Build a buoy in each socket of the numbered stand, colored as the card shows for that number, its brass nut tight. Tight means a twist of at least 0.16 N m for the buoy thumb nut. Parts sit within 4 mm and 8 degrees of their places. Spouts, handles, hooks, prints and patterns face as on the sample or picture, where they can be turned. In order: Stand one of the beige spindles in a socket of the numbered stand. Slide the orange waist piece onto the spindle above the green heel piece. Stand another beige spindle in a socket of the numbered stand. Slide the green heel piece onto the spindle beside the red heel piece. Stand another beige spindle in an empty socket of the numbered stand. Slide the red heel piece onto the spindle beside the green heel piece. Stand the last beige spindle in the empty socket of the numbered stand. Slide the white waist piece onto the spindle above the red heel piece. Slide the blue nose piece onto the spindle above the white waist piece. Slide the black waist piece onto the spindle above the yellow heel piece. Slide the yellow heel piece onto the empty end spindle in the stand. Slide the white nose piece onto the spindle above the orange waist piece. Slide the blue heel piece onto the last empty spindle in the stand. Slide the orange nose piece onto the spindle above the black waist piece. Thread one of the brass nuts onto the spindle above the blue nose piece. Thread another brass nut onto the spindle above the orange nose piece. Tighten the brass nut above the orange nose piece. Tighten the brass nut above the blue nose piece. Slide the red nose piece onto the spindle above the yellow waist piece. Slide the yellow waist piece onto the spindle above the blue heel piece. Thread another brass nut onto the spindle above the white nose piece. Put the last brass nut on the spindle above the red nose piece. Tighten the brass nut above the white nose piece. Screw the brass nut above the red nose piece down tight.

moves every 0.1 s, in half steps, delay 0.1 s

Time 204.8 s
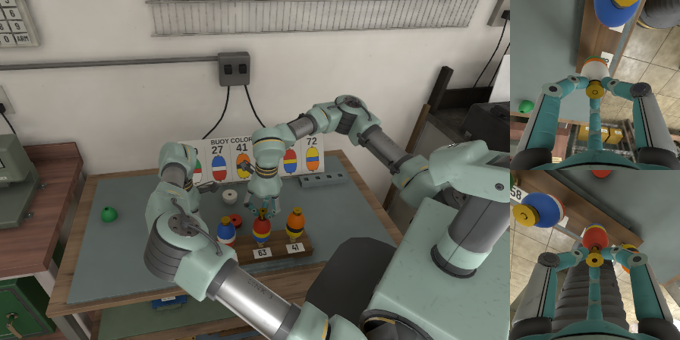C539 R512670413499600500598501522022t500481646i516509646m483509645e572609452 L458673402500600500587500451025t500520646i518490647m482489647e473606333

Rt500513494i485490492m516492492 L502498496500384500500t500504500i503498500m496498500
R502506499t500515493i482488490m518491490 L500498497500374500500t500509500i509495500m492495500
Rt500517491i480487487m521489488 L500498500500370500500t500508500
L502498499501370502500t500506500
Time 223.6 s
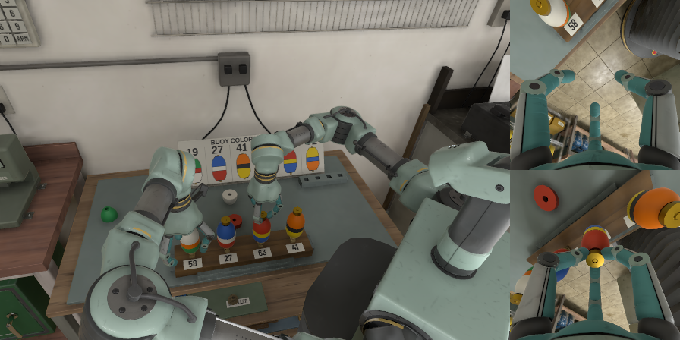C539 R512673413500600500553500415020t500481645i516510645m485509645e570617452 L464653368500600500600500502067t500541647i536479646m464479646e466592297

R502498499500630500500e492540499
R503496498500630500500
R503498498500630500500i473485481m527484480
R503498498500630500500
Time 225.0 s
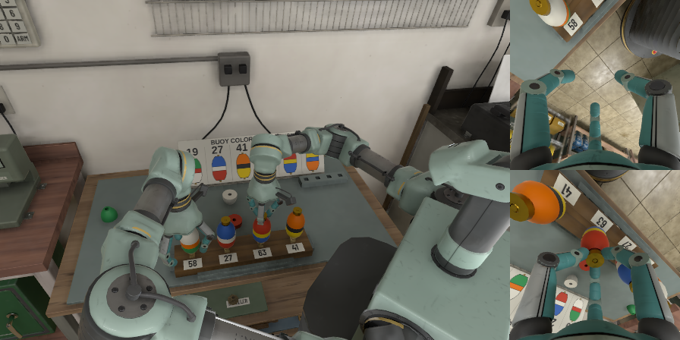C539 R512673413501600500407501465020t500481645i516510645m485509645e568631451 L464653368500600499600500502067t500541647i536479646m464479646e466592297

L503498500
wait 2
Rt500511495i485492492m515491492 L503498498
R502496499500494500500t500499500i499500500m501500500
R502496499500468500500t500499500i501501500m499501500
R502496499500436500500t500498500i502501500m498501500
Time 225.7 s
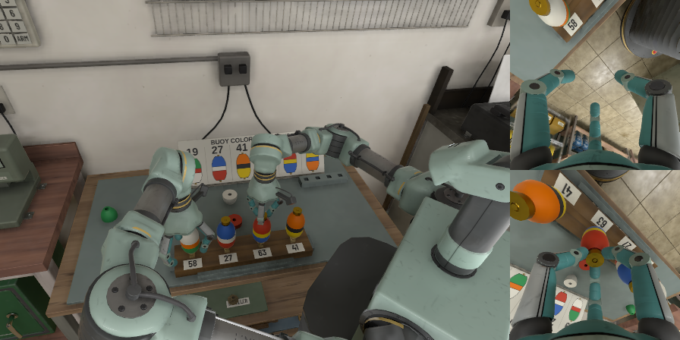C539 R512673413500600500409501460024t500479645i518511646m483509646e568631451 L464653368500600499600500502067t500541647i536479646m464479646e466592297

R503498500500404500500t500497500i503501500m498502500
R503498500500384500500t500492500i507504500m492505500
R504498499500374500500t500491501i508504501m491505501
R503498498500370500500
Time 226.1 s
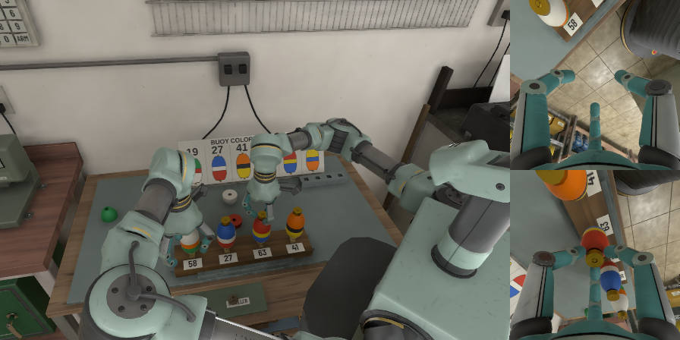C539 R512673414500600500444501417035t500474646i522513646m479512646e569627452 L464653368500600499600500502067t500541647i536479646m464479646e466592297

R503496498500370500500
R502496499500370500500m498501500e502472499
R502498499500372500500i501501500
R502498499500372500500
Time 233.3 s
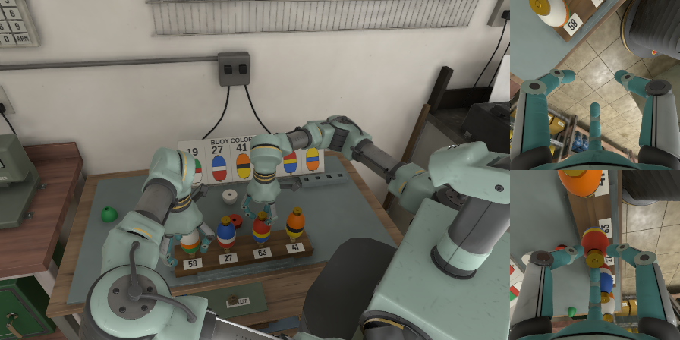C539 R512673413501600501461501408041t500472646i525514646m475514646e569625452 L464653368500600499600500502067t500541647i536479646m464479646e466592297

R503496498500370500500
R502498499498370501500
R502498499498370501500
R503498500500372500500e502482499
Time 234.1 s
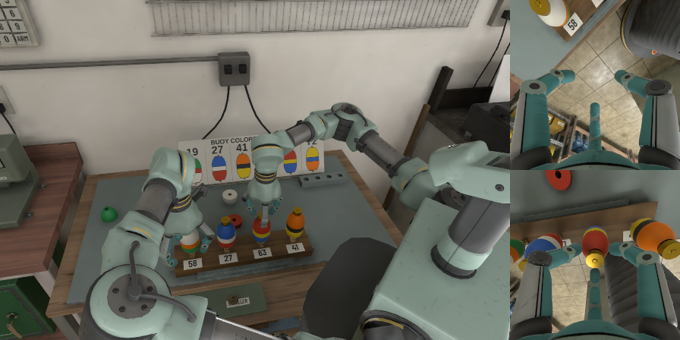C539 R512673414500600500593500464046t500469647i527516647m473515647e571614452 L464653368500600499600500502067t500541647i536479646m464479646e466592297

R503498498500372500500
R503496498500370500500
R502496499500370500500
R502496499500370500500
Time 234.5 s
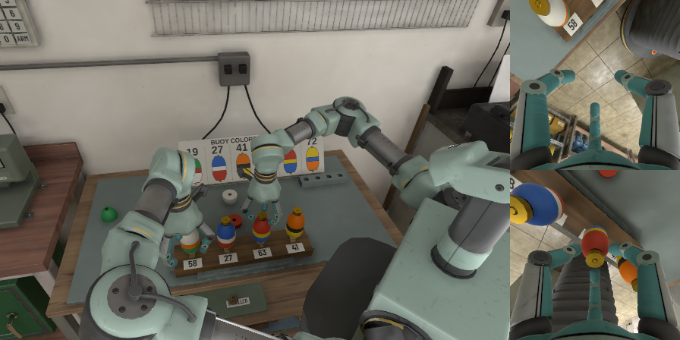C539 R512673413500600500591500541046t500469647i527516647m473515647e571610452 L464653368500600499600500502067t500541647i536479646m464479646e466592297

R503498500500370500500
R502498499498370501500
R502498499500370500500
R502498499500372500500
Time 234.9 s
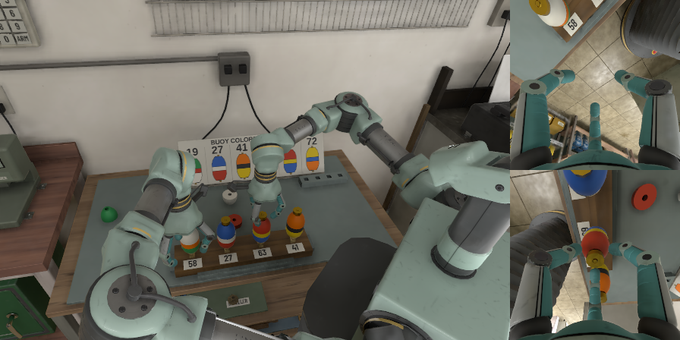C539 R512673413500600499534501594046t500469647i527516647m473515647e571606451 L464653368500600499600500502067t500541647i536479646m464479646e466592297

R502496499500370500500
R503498500500370500500
R503496500500370500500
R503498500500372500500
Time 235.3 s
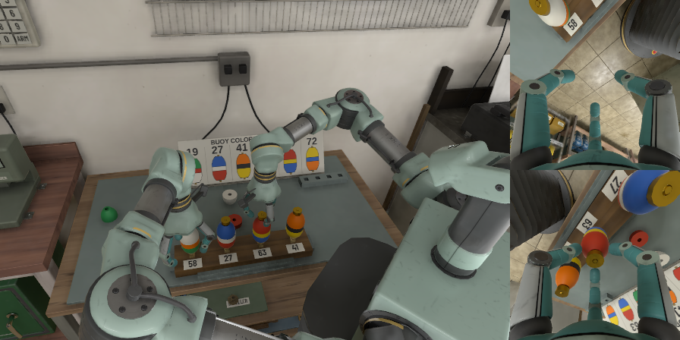C539 R512673413500600500456500590046t500469647i527516647m473515647e571602450 L464653368500600499600500502067t500541647i536479646m464479646e466592297

R502498499500372500500t500505500i496498500m504498500
R502498499500384500500t500513500i489494500m511494500
R502498499500402500500i489494500
R502498499500438500500t500504498i495497498m505497498
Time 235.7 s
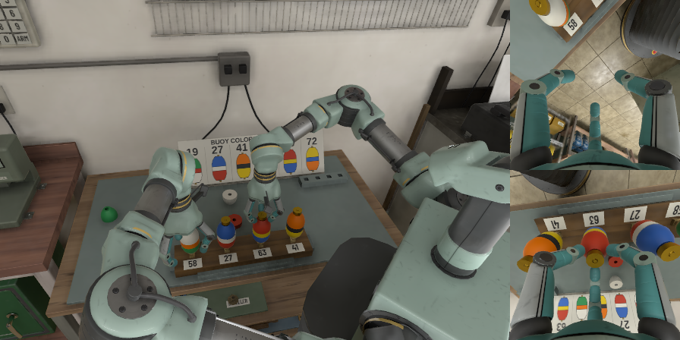C539 R512673413500600500407501536032t500477647i522513647m479512647e571600449 L464653368500600499600500502067t500541647i536479646m464479646e466592297

R502498499500470500500t500515493i481489490m519489490
Rt500516492i480488488m520488488
Rt500521490i475485485m525486485
Rt500522488i473484482m528486482
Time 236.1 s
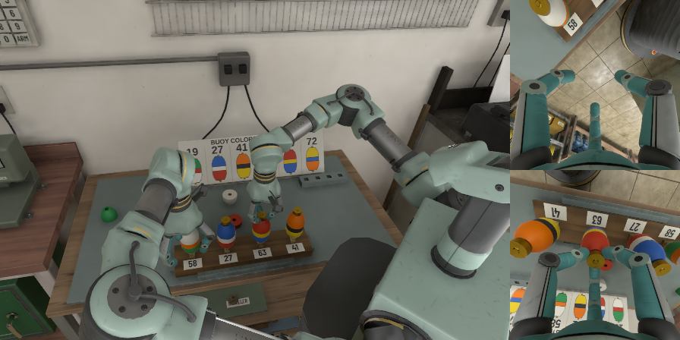C539 R512674413501600500401501516022t500482645i517510645m483509645e571599448 L464653368500600499600500502067t500541647i536479646m464479646e466592297

Ri473484482
Rt500520489
R504496499m527487483
Rt500519490i474484483m526488484
R504496499500504500500
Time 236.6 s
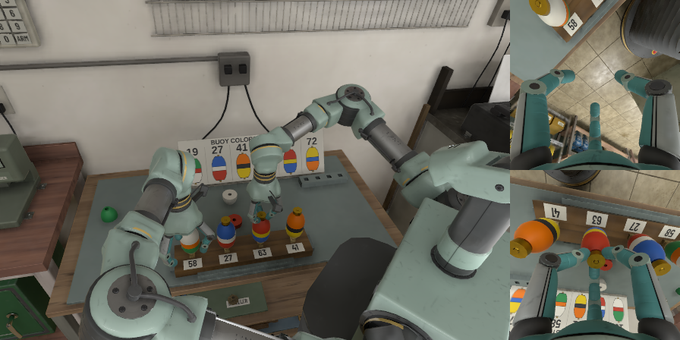C539 R512674413501600500401501516021t500483645i517510646m483508645e571599448 L464653368500600499600500502067t500541647i536479646m464479646e466592297

R502496499500528500500
R502496499500560500500
R502498499500592500500i475485484m526489485
R503498500500610500500
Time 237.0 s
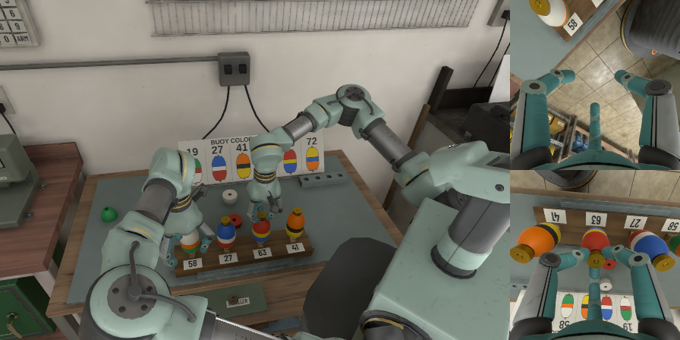C539 R512673413501600500405501531021t500483645i517510646m483509645e571599448 L464653368500600499600500502067t500541647i536479646m464479646e466592297

R502498499500620500500t500518491i473488484m524486485
R502498499500624500500e497524507
R502498499500624500500i472491484m519483486
R503498500501624502500t500517491m518483487
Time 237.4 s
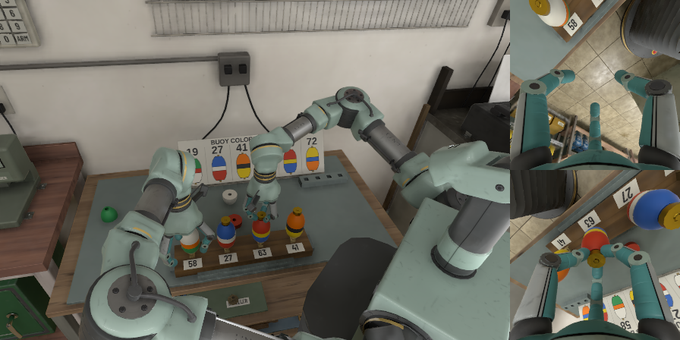C539 R512673413501600499447501585021t500483645i519507646m487512645e571602449 L464653368500600499600500502067t500541647i536479646m464479646e466592297

R504496499500624500500i472492485
R503496498500624500500i473491485
R503498498500624500500
R502498499501622502500t500517492i475490486
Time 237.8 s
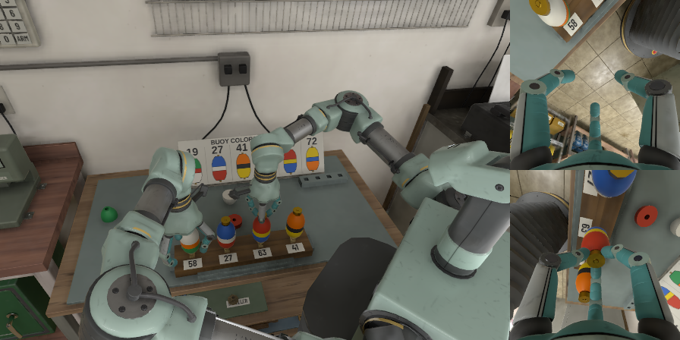C539 R512673413500600499521501598021t500483645i518509646m485511646e572605451 L464653368500600499600500502067t500541647i536479646m464479646e466592297

R502498499500622500500
R502496499500624500500t500516492i475491486m519485487
R502496499500624500500m519485488
R503496500500624500500i476491487m518485488
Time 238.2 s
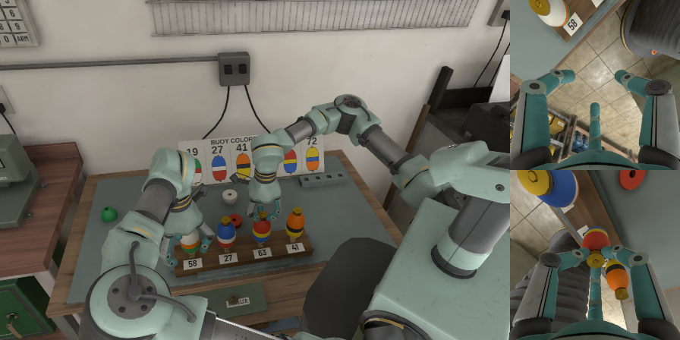C539 R512674413499600499582501557021t500482646i517509646m484510646e571608451 L464653368500600499600500502067t500541647i536479646m464479646e466592297

R504498499500624500500m519486488
R502498499500624500500t500515492i478491488
R503498498500624500500e494528502
R502496499500624500500
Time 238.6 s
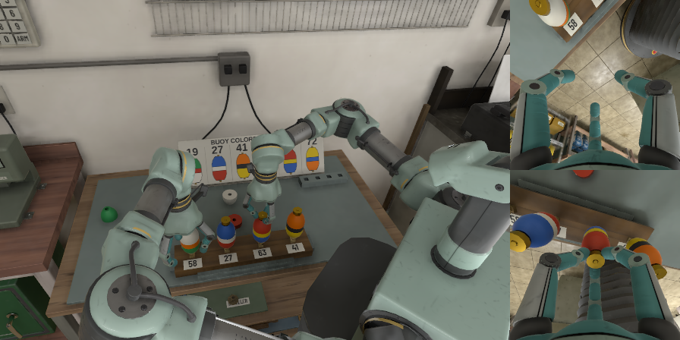C539 R512674413499600500599501484021t500482646i516510646m483509646e571612452 L464653368500600499600500502067t500541647i536479646m464479646e466592297

R502496499500624500500
R502498499500620500500
R502498499500602500500
R503498498500584500500
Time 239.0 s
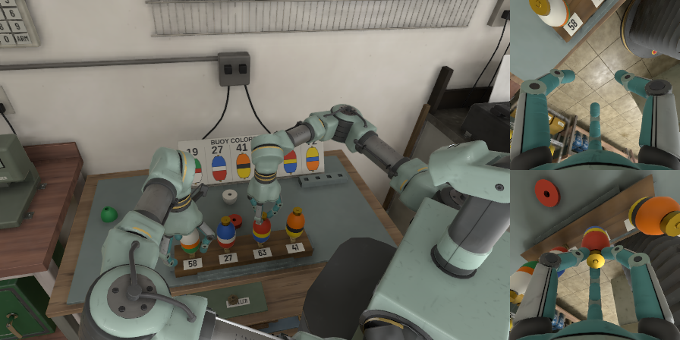C539 R512674413500600500561500421021t500482646i516510646m483509646e571616452 L464653368500600499600500502067t500541647i536479646m464479646e466592297

R502496499500570500500
R502496499500566500500e494524499
R502496499500564500500
R502498499500564500500
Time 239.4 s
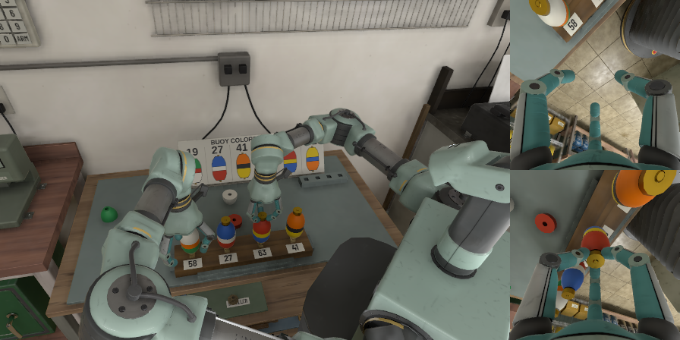C539 R512674413500600500517500401021t500482646i517510646m484510646e570620452 L464653368500600499600500502067t500541647i536479646m464479646e466592297

R502498499500564500500t500517491i476490486m521484486
R503496498500566500500t500519489i472489483m523482483
R503496498500566500500t500522488i469489481m525480481
R503496498500562500500i468491481m523479481
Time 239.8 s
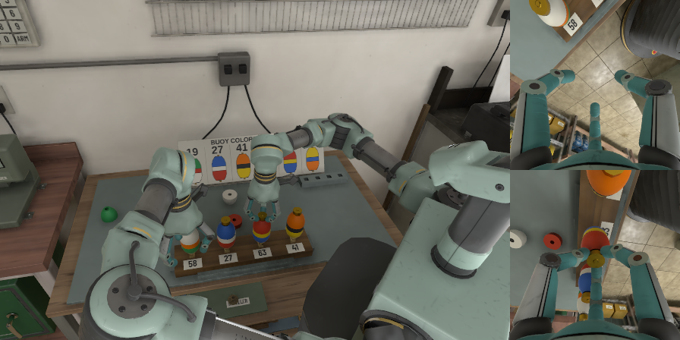C539 R512674414500600500472500404021t500483645i518507646m486512646e569624452 L464653368500600499600500502067t500541647i536479646m464479646e466592297

R502496499500542500500m522477481
R502496499500522500500t501521489i467493481m521476482
hold
Rt501520489i467494481m519475482
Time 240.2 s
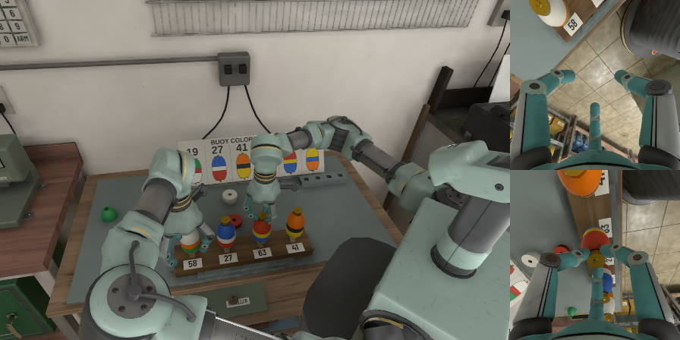C539 R512674414500600500451500413021t500483645i519506646m487513645e569625452 L464653368500600499600500502067t500541647i536479646m464479646e466592297

hold
Rt501520489i467496481m518474482
hold
hold
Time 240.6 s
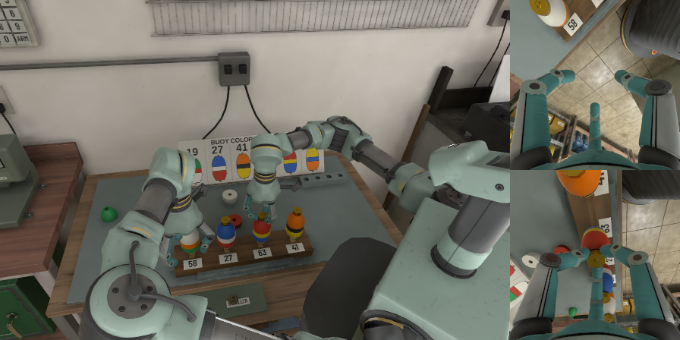C539 R512674414500600500451500413021t500483645i519506646m487513645e569625452 L464653368500600499600500502067t500541647i536479646m464479646e466592297

Rt500511495i483495492m512488492
R503496498500500500500t500501500i500499500m501501500
Rt500499500i502500500m499501500
R503494498i500500499m500499500
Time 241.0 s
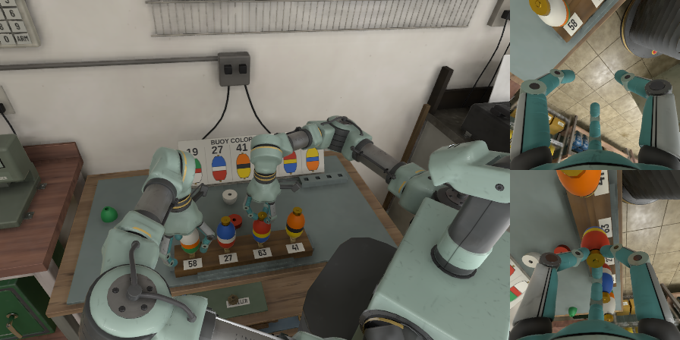C539 R512674414500600500451500413022t500482646i519507646m486513646e569625452 L464653368500600499600500502067t500541647i536479646m464479646e466592297

R504478499t500499499i500501499m499499499
R509456503t500498500i501501500m498500500
R531432513t500487500i509508501m488505500
R556422522t500478501i517513501m480508501
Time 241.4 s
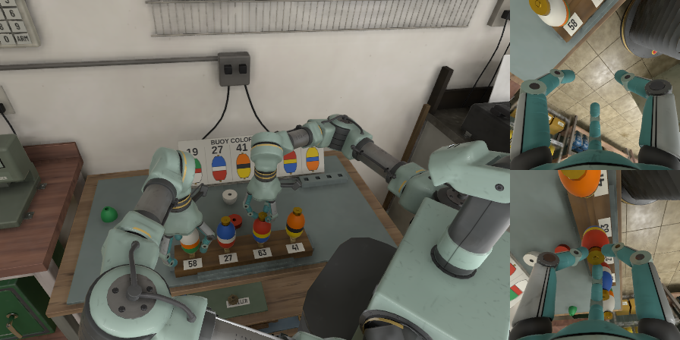C539 R512671414500600500451500413026t500480646i521508646m484514646e569623452 L464653368500600499600500502067t500541647i536479646m464479646e466592297

R586426533i514511500
R602440538
R610456543t500497500i503503500m495501500
R606468541
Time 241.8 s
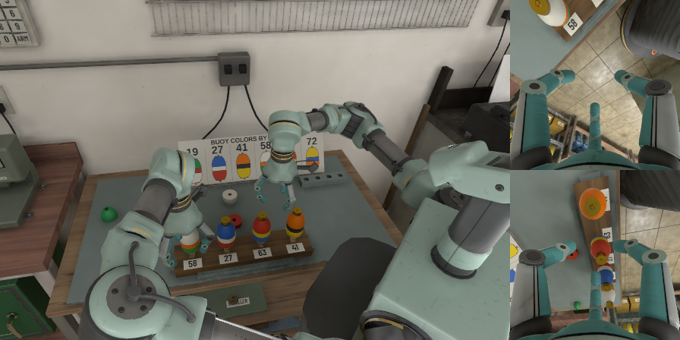C539 R525658419500600500451500413065t500459647i535519646m466521647e581615457 L464653368500600499600500502067t500541647i536479646m464479646e466592297

R590476535
R569484525
R543490516
R525492507
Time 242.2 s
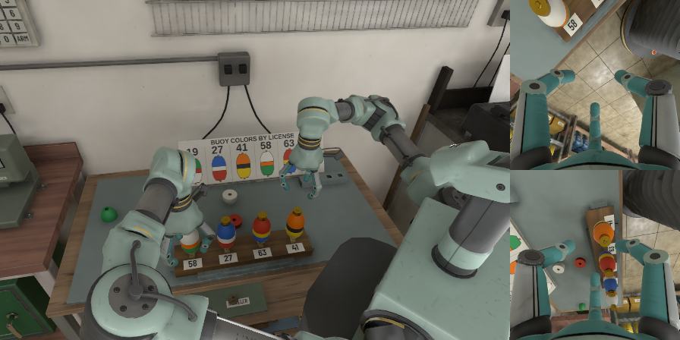C539 R541654425500600500451500413067t500458647i537521647m464521647e598613462 L464653368500600499600500502067t500541647i536479646m464479646e466592297

R511494502
hold
hold
L502498499
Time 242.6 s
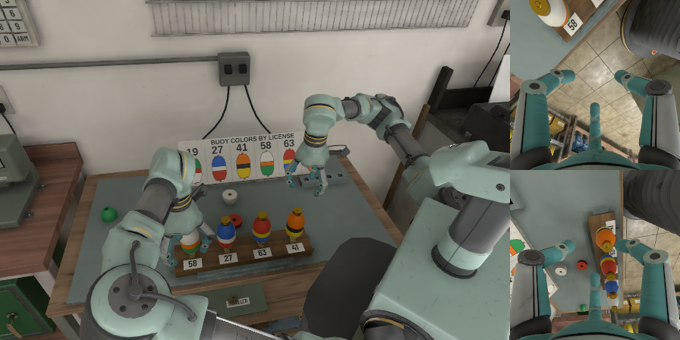C539 R544653427500600500451500413067t500458647i537521647m464521647e601612463 L464653368500600499600500502067t500541647i536479646m464479646e466592297

hold
hold
hold
hold
R500500497
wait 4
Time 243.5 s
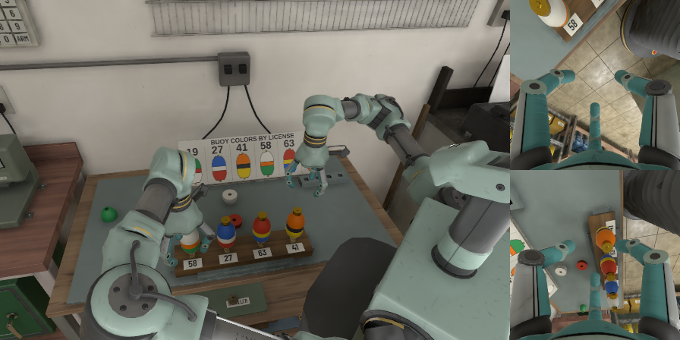C539 R544653427500600500451500413067t500458647i537521647m464521647e601613463 L464653368500600499600500502067t500541647i536479646m464479646e466592298

hold
hold
hold
hold
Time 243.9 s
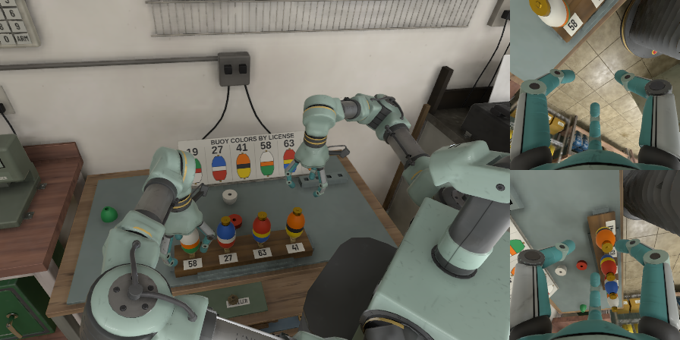C539 R544653427500600500451500413067t500458647i537521647m464521647e601613463 L464653368500600499600500502067t500541647i536479646m464479646e466592298

hold
hold
hold
hold
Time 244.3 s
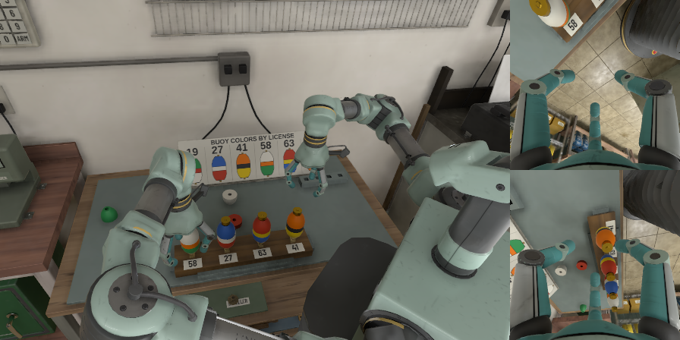C539 R544653427500600500451500413067t500458647i537521647m464521647e601613463 L464653368500600499600500502067t500541647i536479646m464479646e466592298

done
